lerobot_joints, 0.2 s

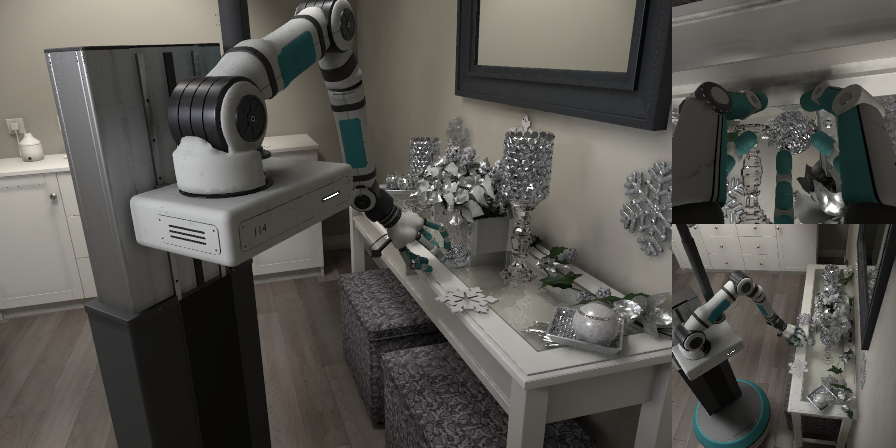R joints -93 62 102 -109 38 126, 170 593 40, 56 44 -71, 14 79 60, 60, tips 0 -38 147, 36 -12 147, 22 31 147, -22 30 147, -36 -12 147. Torso joints 748. Camera 626 -556 558, -52 79 -33, 84 53 -5
{"j1.pos": -93.5, "j2.pos": 62.0, "j3.pos": 101.8, "j4.pos": -108.6, "j5.pos": 37.8, "j6.pos": 126.4, "grip.pos": 38, "thumb_x.pos": 0.0, "thumb_y.pos": -38.2, "thumb_z.pos": 146.7, "index_x.pos": 36.1, "index_y.pos": -11.7, "index_z.pos": 146.8, "middle_x.pos": 22.4, "middle_y.pos": 30.6, "middle_z.pos": 146.6, "ring_x.pos": -22.0, "ring_y.pos": 30.4, "ring_z.pos": 146.5, "little_x.pos": -35.7, "little_y.pos": -11.8, "little_z.pos": 146.7, "t1.pos": 748.0}

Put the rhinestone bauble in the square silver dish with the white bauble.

{"j1.pos": -93.5, "j2.pos": 62.0, "j3.pos": 101.8, "j4.pos": -108.6, "j5.pos": 37.8, "j6.pos": 126.4, "grip.pos": 44, "thumb_x.pos": 0.0, "thumb_y.pos": -43.2, "thumb_z.pos": 146.7, "index_x.pos": 41.1, "index_y.pos": -13.7, "index_z.pos": 146.8, "middle_x.pos": 25.4, "middle_y.pos": 35.6, "middle_z.pos": 146.6, "ring_x.pos": -26.0, "ring_y.pos": 35.4, "ring_z.pos": 146.5, "little_x.pos": -41.7, "little_y.pos": -13.8, "little_z.pos": 146.7, "t1.pos": 747.9}
